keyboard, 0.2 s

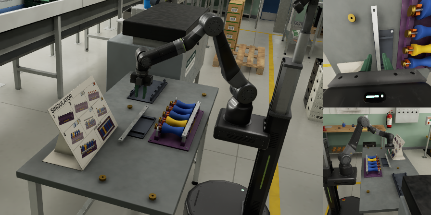R -44 760 1659, 0 100 0, 96 0 -27, 31. Base. Camera 916, 4 44 90, 100 -9 0

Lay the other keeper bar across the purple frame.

> f5 s1
